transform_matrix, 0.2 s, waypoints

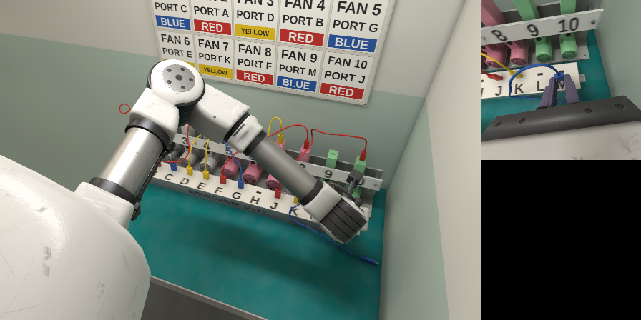R 742 -269 86, 71 3 -70, 11 -99 8, 16. Base. Camera 186 -260 691, 69 31 -65, 40 -92 -1
matrix: 0.696 0.111 0.709 0.742 0.132 -0.991 0.026 -0.269 0.706 0.075 -0.704 0.086; gripper: 0.016
base: 0.000 0.000 0.000

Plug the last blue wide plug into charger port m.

matrix: 0.698 0.042 0.715 0.770 0.025 -0.999 0.034 -0.267 0.715 -0.006 -0.699 0.076; gripper: 0.000
